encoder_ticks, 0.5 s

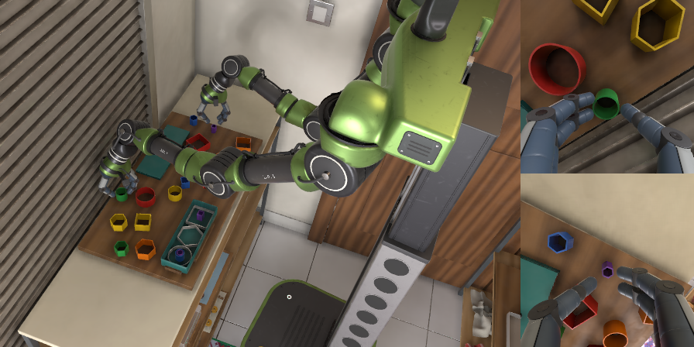R joints 9 17 85 27 -76 131, 616 -272 924, -3 -3 -100, -77 -63 4, 25, tips 0 -22 146, 12 20 147, -12 21 147. L joints -11 41 41 -37 -69 -103, 715 138 896, -2 -2 -100, 56 83 -3, 33, tips 0 26 145, 12 -25 147, -12 -25 147. Torso joints 721. Base. Camera 6 901 2162, 22 -62 -75, -89 -44 11
2148,2243,3019,2359,1179,3541,25,0,-22,146,12,20,147,-12,21,147,1917,2516,2512,1627,1258,874,33,0,26,145,12,-25,147,-12,-25,147,721,0,0,2048

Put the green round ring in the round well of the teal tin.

2148,2244,3018,2359,1179,3541,25,0,-22,146,12,20,147,-12,21,147,1918,2520,2496,1623,1268,881,13,0,19,144,12,-17,145,-12,-18,145,721,0,0,2048
